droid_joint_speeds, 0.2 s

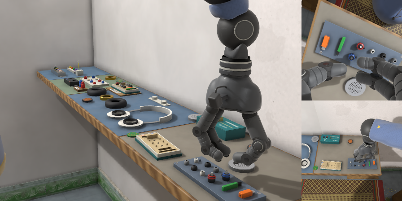R joints 126 20 -122 114 -60 24 47, 675 -25 52, 0 1 -100, -70 72 1, 16, tips 0 -20 159, 15 18 161, -15 18 160. Torso joints 457. Camera 473 -696 361, 6 96 -26, 100 -6 0

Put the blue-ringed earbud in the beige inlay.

[-0.05, 0.00, -0.04, 0.01, 0.03, -0.07, -0.19, 0.89, 0.000, 0.000, 0.000, 0.000, 0.000, 0.000, 0.000, 0.000, 0.000, 0.000]
